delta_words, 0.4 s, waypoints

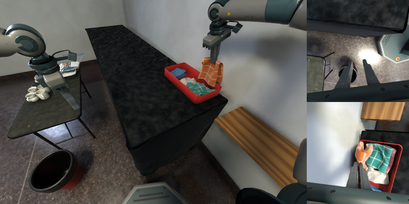R 356 298 625, 33 93 17, -82 37 -43, 4. L -352 361 337, 0 100 0, 67 0 -74, 34. Base. Head -6 46. Camera 522, 0 72 69, 100 0 0

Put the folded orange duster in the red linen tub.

R left 10 down 11 near 2 tipaway 0 close 1 L right 0 tipaway 0 B500500500
